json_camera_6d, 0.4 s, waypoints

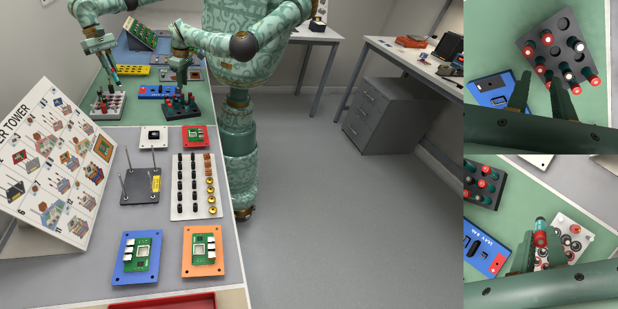R -456 -320 975, 26 85 46, -58 52 -63, 17. L -213 -305 1101, -8 76 65, -36 58 -73, 28. Base. Camera 1488, 9 -75 -65
{"right": {"position": [-0.456, -0.320, 0.975], "rotation": [0.773, 0.101, -0.627, -0.578, 0.521, -0.629], "gripper": 0.017}, "left": {"position": [-0.213, -0.305, 1.101], "rotation": [0.927, 0.296, -0.229, -0.365, 0.580, -0.728], "gripper": 0.028}, "base": [0.000, 0.000, 0.000]}

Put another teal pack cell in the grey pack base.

{"right": {"position": [-0.542, -0.308, 1.001], "rotation": [0.814, 0.411, -0.410, -0.577, 0.501, -0.645], "gripper": 0.009}, "left": {"position": [-0.216, -0.289, 1.118], "rotation": [0.927, 0.300, -0.226, -0.366, 0.582, -0.726], "gripper": 0.028}, "base": [0.000, 0.000, 0.000]}
